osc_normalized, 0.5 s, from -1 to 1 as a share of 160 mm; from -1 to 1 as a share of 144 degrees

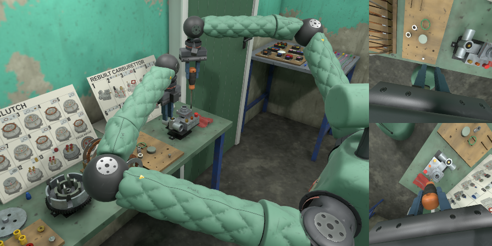R 779 -175 1118, 0 0 -100, 61 79 0, 31. L 733 44 1027, 0 0 -100, 0 -100 0, 21. Base. Camera 49 835 1626, 52 -68 -52, -79 -61 2

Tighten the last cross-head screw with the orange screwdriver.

[-0.015, -0.010, -0.004, -0.003, -0.001, 0.426, 1.00, 0.000, 0.000, 0.000, 0.000, 0.000, 0.000, 0.62, 0.000, 0.000, 0.000]
